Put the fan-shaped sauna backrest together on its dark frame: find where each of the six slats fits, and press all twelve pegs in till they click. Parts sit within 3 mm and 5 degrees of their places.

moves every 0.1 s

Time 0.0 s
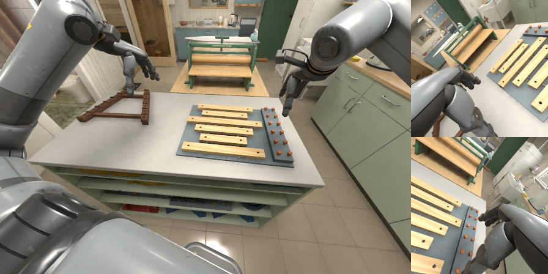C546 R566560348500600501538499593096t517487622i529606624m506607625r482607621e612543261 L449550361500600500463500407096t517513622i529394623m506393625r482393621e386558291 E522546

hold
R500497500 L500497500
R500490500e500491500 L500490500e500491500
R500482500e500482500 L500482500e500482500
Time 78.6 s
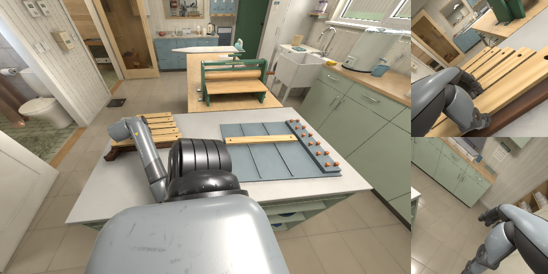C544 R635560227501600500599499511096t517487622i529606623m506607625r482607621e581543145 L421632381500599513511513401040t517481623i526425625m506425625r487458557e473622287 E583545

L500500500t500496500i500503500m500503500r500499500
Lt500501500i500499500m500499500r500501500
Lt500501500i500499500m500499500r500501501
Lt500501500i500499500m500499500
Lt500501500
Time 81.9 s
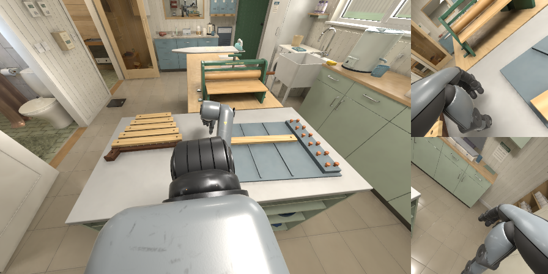C544 R635561227501600500599499511096t517487622i529606623m506607625r482607621e581543145 L510623393500600504507504400045t517484624i526422625m506423624r487459567e510625293 E583545

L555500500499501500500
L555500499498501500500
L555500498
L554500497499501500500
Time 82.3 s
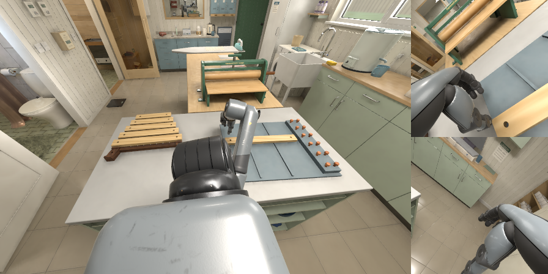C544 R635561227501600500599499511096t517487622i529606623m506607625r482607621e581543145 L534623392499600502506502400045t517484624i526422625m506423624r487459567e520622293 E583545

L555500495
L555500495499501499500
L555501494499501499500
L554502493499501500500
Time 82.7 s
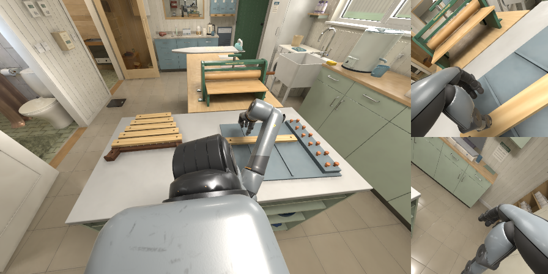C544 R635561227501600500599499511096t517487622i529606623m506607625r482607621e581543145 L559623390500600501505501400045t517484624i526422625m506423624r487459567e530618293 E583545

L551506492499501500500
L546510493
L532514495
L516515497
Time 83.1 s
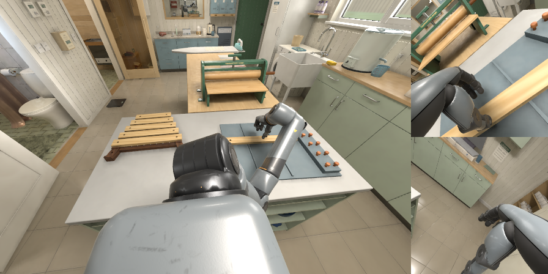C544 R635561227501600500599499511096t517487622i529606623m506607625r482607621e581543145 L578628387499600500504500400045t517484624i526422625m506423624r487459567e537615292 E583545

L505510498
hold
hold
hold
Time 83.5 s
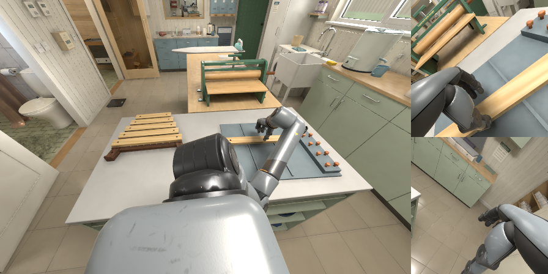C544 R635560227501600500599499511096t517487622i529606623m506607625r482607621e581543145 L580630386500600500504500400045t517484624i526422625m506423624r487459567e537615292 E583545

L499504500
L499508500
L499510500
L499510500500499500500
